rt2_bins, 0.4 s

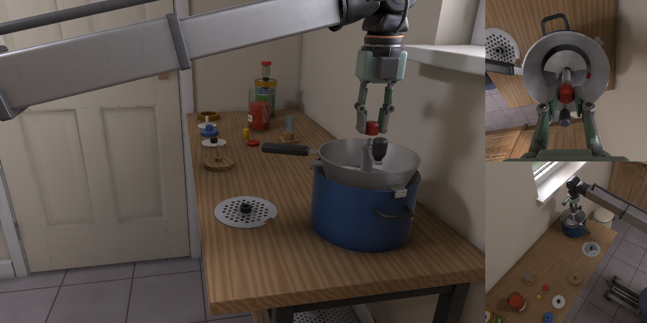R 960 39 222, 0 0 -100, 98 -18 0, 27. Base. Camera 607 -579 418, 16 91 -38, 99 -17 0

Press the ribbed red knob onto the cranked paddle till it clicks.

0 128 128 119 128 128 128 255 128 128 128
